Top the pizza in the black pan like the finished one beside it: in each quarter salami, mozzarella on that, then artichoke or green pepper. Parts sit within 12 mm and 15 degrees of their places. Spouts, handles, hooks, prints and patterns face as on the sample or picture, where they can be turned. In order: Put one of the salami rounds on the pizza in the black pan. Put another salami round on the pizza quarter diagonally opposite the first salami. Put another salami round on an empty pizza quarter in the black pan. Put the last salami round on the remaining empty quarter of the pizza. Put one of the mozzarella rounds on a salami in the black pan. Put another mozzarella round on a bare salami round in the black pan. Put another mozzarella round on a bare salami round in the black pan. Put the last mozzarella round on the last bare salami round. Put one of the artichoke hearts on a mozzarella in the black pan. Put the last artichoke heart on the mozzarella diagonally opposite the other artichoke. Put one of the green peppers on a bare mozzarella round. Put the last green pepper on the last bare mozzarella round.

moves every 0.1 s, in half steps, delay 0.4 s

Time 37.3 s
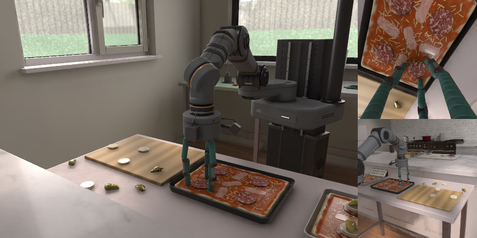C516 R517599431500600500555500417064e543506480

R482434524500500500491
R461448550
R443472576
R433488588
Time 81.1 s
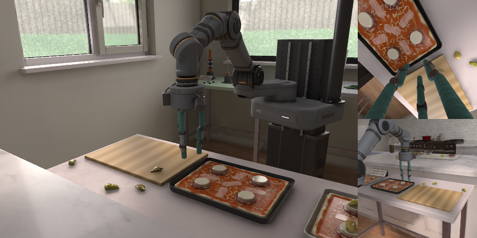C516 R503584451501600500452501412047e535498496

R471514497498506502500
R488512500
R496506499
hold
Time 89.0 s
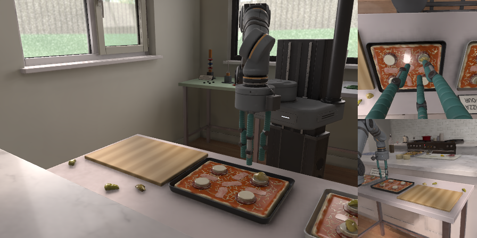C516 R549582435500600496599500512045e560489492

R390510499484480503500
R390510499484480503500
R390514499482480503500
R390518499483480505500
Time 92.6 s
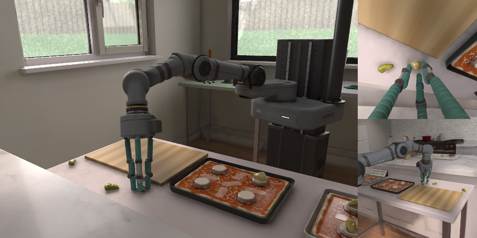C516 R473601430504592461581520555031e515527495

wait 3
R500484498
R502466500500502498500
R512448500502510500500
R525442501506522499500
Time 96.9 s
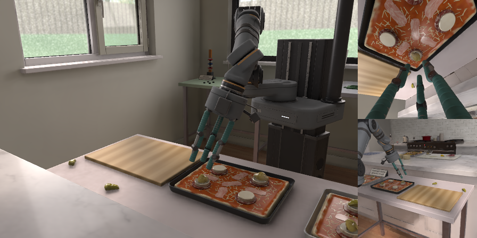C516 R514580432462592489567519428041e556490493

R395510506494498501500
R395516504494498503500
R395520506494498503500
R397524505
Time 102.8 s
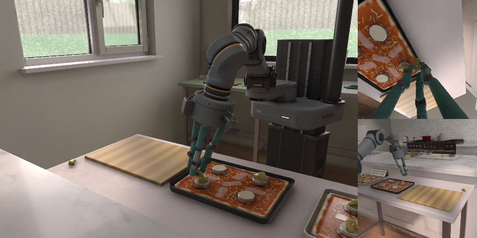C516 R518584419478597510456500410024e556509466

R573508486502540502500
R537510493502524500500
R511514496
R500512498
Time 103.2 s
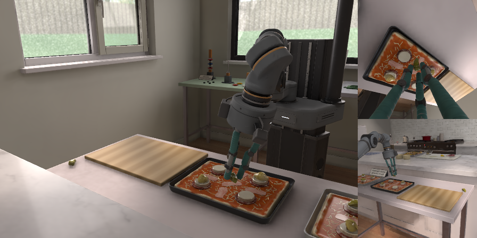C516 R540585414483596521424500435024e569516455

hold
hold
hold
R499510504
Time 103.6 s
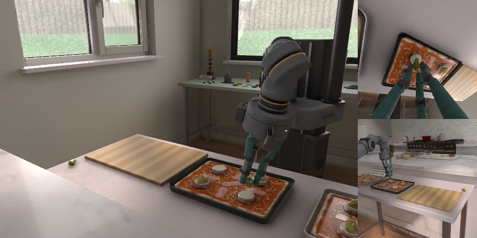C516 R545587413485596524417501444024e572520452

R498518509
R497520507
R499518504
R498516502
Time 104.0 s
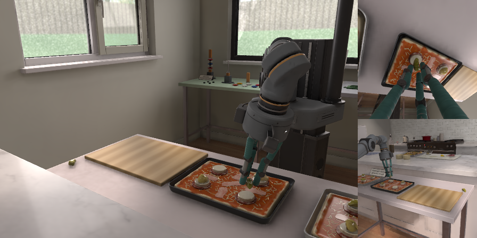C516 R545588413485596523417501444024e571520452

R496510503500500500512
hold
R500500500
hold
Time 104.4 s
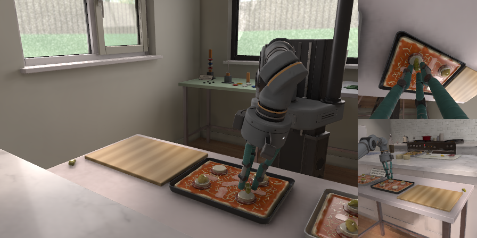C516 R545592414485596523417501444024e570519454

R500496500
R504482499
R504466499
R497446507496500503500
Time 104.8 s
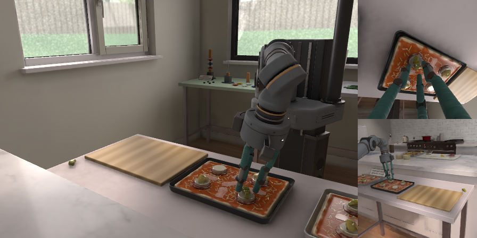C516 R544592414485596524417501444036e569519454

R483438517495500505521
R446454535491502508500e465448549
R413482547490502512500
R398498554488502512500
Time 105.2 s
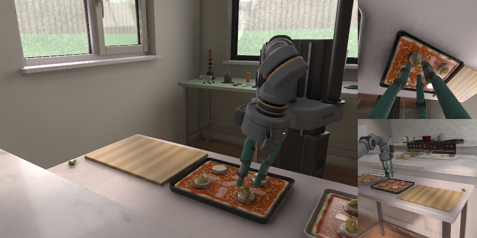C516 R545586414485596522417500444036e570515455

R401500556486500513500
R404498553486500513500
R402496553486502513500
R400498554486502513500
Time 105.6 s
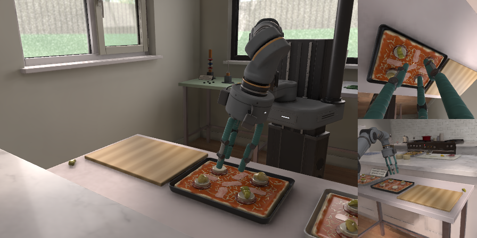C516 R529580424477596515417489445057e561504469

R400500554486500513500
R402502553486500513500
R402504553486502513500
R400506552486502513500e459500565
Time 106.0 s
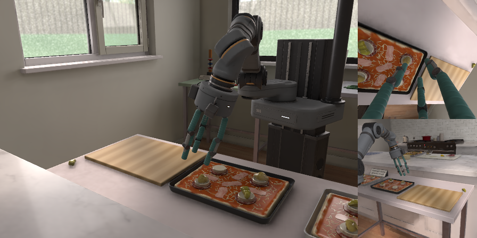C516 R507579435467594506419475448057e551497485

R400506552486500513500
R402506553486500513500
R404506553486500513500
R402506553486500513500
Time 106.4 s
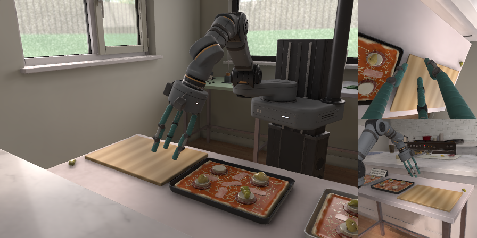C516 R488580445459591498421463451057e545495496

R402508553486500513500
R400512554484500513500
R400512552484500513500
R402512553484502513500
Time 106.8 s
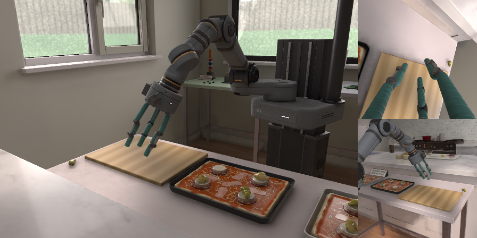C516 R464581458450586488425450456057e534496511

R402512553484502513500
R402514553486500513500
R402514551486500513500
R416512542488500510500
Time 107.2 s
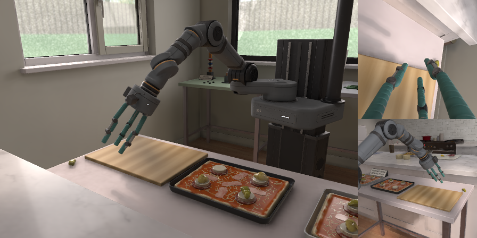C516 R445584468443580480430440462057e527499519

R435510533489500508500
R460508514
R478508502
R491506496500500502500
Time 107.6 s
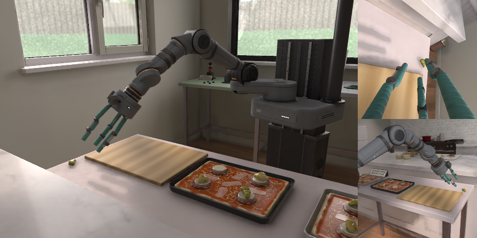C516 R425587479436572472435431469057e517506528

R496502499
hold
hold
R489504494
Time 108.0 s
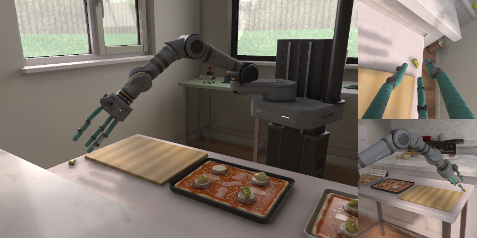C516 R417589482434569470437428471057e512511530

R475508488502500498500
R462516483501500496500
R455518478501500496500
R462520481
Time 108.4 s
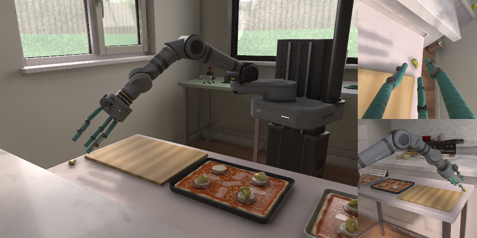C516 R417589482434569470438427472057e512511530

R471522485
R476522490
R476524490
R478522490
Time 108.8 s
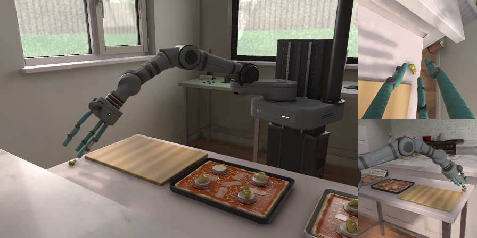C516 R408593478436571471435430471057e506523525

R482518491
R497510494
R509504496
R517500495
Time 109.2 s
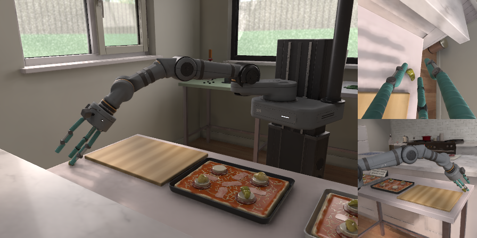C516 R403598475436571471435430471057e503533521

R519500492
R519500492
R519500494
R519500494
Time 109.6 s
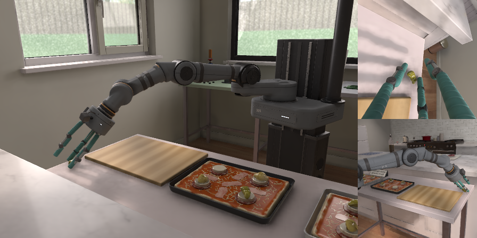C516 R404599474436571471436429471057e503532521

R517498495
R516492499e507488507
R518484507e509480513
R521472514e513462516
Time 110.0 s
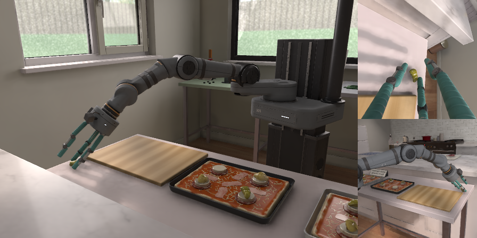C516 R408599473435571471436429471057e505528520

R525464516502500498486
R522468518503504493500
R514476518504506489500
R505490513506508487500
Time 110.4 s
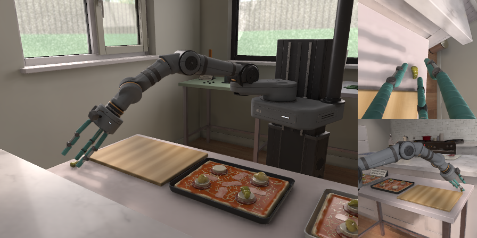C516 R412595474435571471436429471057e507522523

R501498508504506489500
R500502502503504493500
R499500504
hold
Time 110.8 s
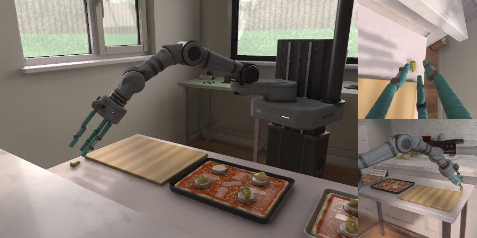C516 R415590477438574474431433472043e509516524

hold
hold
R498502500500492502500
R496506501501482504500
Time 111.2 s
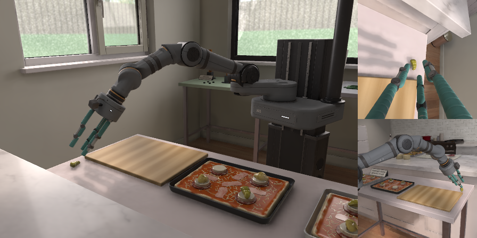C516 R415590478441577477428437472043e508517522

R494510503499472504500
R496510501497466505500
R494510503497462507500
R494510499497462507500
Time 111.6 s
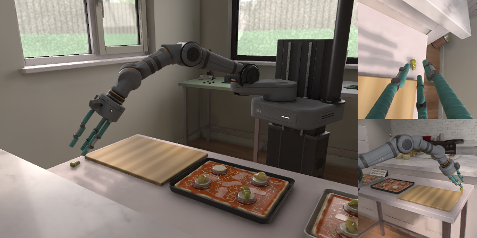C516 R415591478441577474430436467043e508518524

R491516496497466507500
R488522490499472504500
R483526485498482502500
R484526481
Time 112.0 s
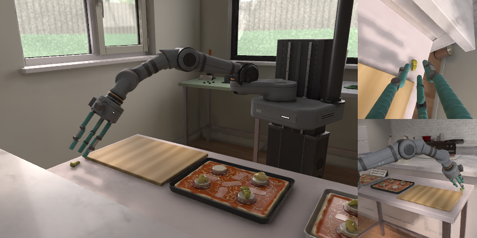C516 R414593479446574460442433453043e506522531

R487522484
R490512492
hold
R498506498
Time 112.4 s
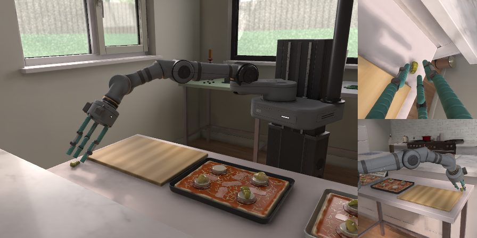C516 R411597476452573451453431445043e501534534

hold
R498506498500502502480
hold
hold
hold
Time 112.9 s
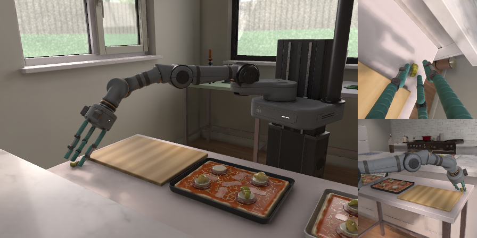C516 R410599475452572450453431445043e500539531

hold
R500500500500500500500
hold
hold
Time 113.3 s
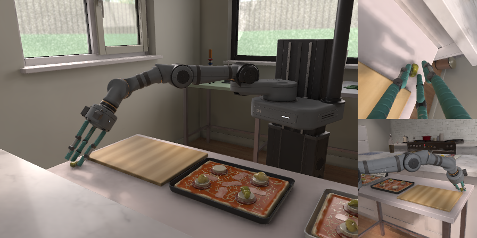C516 R410600475451572451453431445033e500538531

R500498500500500500496
hold
R500500500
hold
hold
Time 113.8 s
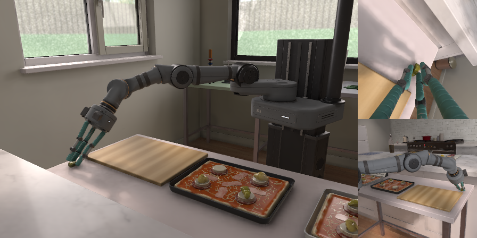C516 R409600475451572451453431445024e500538531

hold
hold
hold
R498484500
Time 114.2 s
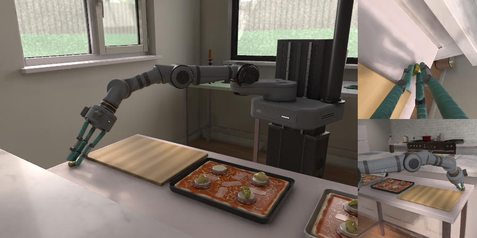C516 R409600475451572451453431445023e500539531

R502464500502498500500
R522448496506488499500
R543446492512478498500
R571460487522462496500
R596478480529448494500
R607488475531442494500
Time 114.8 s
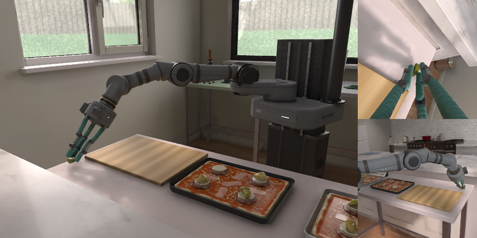C516 R410595474452573451454431444023e500536531

R610488477533442492500
R610490479531440492500
R608492479529440490500
R610494481520438488500
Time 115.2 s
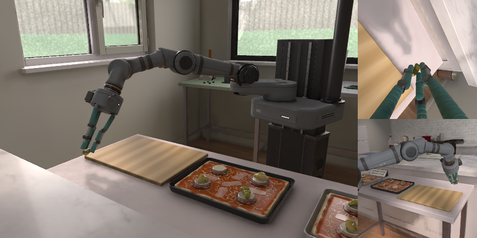C516 R429587470471583453477446419023e504522529

R610494479512436486500
R610496481507434482500
R610498479507434482500
R612500479507434482500
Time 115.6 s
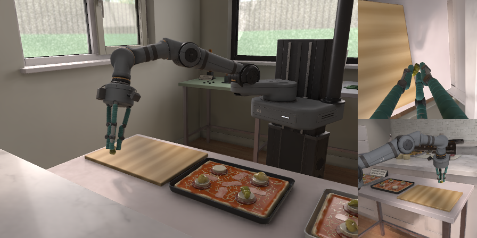C516 R452585466495593462514463408023e508517521

R612498479505436483500
R610500481498438480500
R610502481490438478500
R610504481483440475500
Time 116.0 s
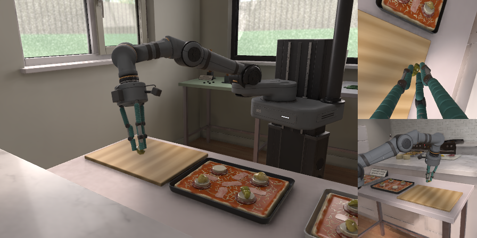C516 R474584462521593471552464422023e510517513

R612504479481440473500
R610504479481440473500
R606506480483444473500
R588506483485454476500
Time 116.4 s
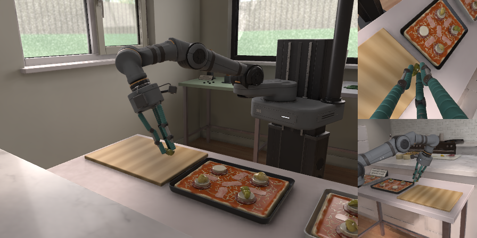C516 R494584458542589480573454449023e512518506

R565506490488464482500
R540508496492480489500
R524510497
hold
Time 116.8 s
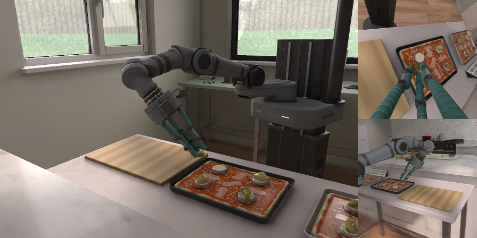C516 R519585453565575492575434492023e516523496

hold
hold
hold
R508510500
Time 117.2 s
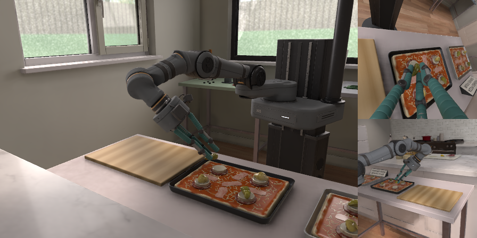C516 R525587453569572495572431501023e517524494

R518520499
R522522498e505500505
R518520499
R512516500
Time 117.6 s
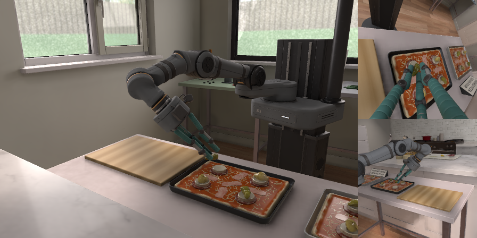C516 R525587453569572495572431501023e518523494

R508510500500500500514
hold
hold
R500500500
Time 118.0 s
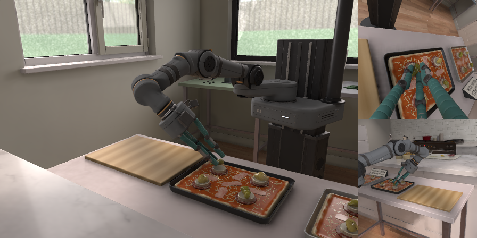C516 R529592452569572495572431501023e519523495

R498498500
R490486502
R480472504
R467452506
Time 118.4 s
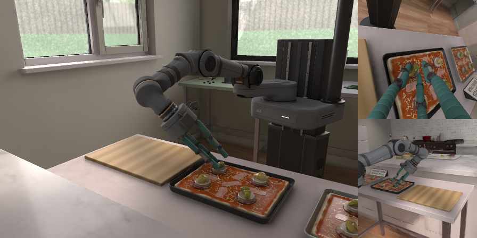C516 R530592452569572495572431501037e519523495

R463440507500500502540
R479446498503500514540
R503460485503498526540
R526466475502498534540
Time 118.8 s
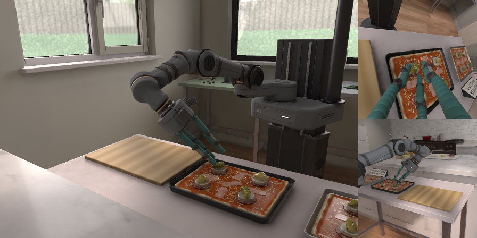C516 R525586453569572495572431501037e518523495

R533470469503500536540
R534472467503500536540
R532474467503500536538
R532472467501500538500
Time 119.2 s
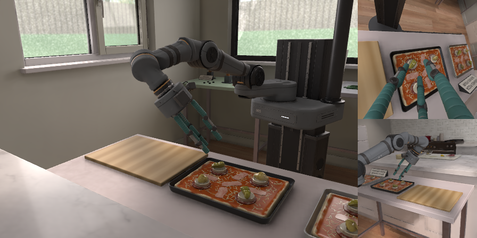C516 R524577451559581496581441500054e521516495

R533472469501500538500e567466497
R533472469503500536500e566472494
R531472468502500534500e562476486
R527478472502498530500
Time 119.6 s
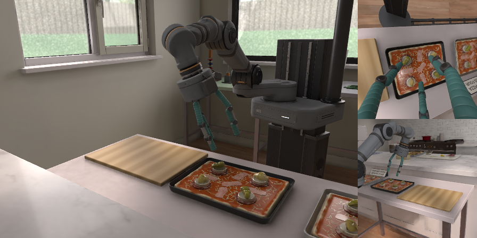C516 R531571444535594498594465499090e535501495

R521484480502500522500
R510490490502500512500
R501496496501500504500
hold
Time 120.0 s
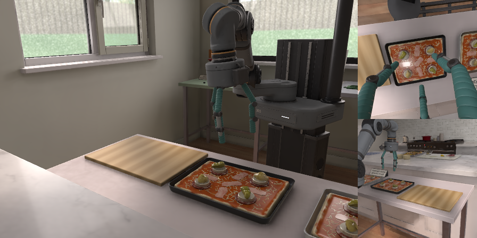C516 R539565437506600499600494499105e552493494

R500500502500500500500
hold
hold
hold
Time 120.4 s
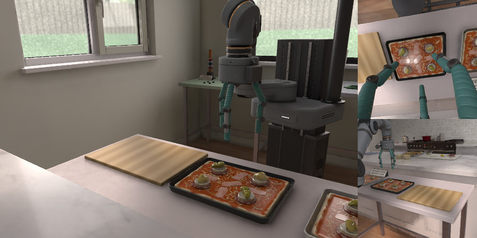C516 R540564436500600500600500499105e555493492

hold
hold
hold
hold
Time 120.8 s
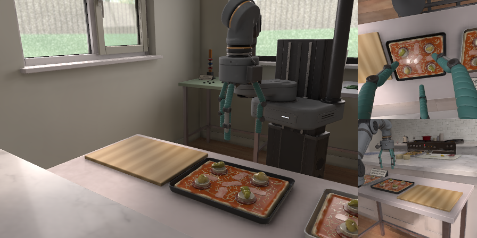C516 R540564436500600500600500499105e555493492

hold
hold
hold
hold
